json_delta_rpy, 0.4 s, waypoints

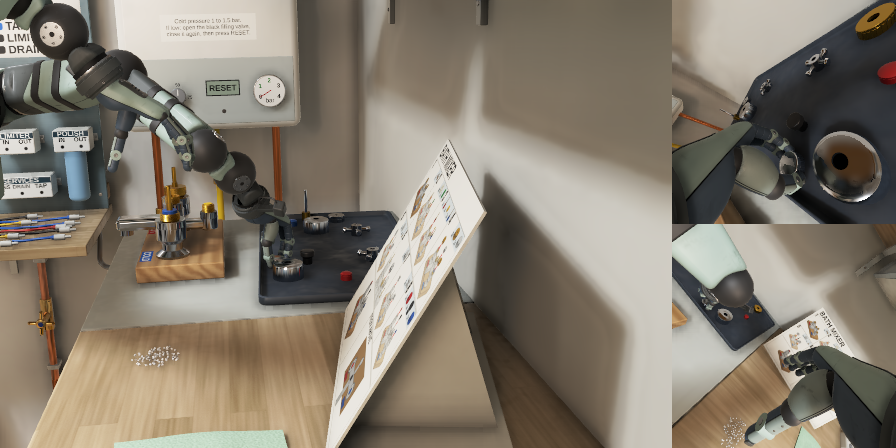R 402 -211 248, 0 0 -100, 100 0 0, 81, tips 13 -10 103, 18 89 104, 3 90 105, -11 90 102. L 587 51 17, 1 0 -100, -59 -81 0, 24, tips 13 -21 104, 20 -57 105, 5 -58 105, -9 -34 53. Base. Camera 499 -1258 433, 14 95 -26, 99 -15 -2

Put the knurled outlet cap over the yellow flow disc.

{"right": {"position": {"x": 0.1, "y": -0.1, "z": 0.0}, "rotation": {"roll": -0.1, "pitch": -0.1, "yaw": 0.0}}, "left": {"position": {"x": -3.9, "y": 5.0, "z": 20.4}, "rotation": {"roll": 0.1, "pitch": 0.1, "yaw": -3.5}, "grip": 0.12, "thumb": {"thumb_x": 1.9, "thumb_y": -17.8, "thumb_z": -5.0}, "index": {"index_x": -1.2, "index_y": 9.8, "index_z": -2.1}, "middle": {"middle_x": -0.2, "middle_y": 9.9, "middle_z": -3.0}, "ring": {"ring_x": 0.0, "ring_y": 0.0, "ring_z": -3.4}}}
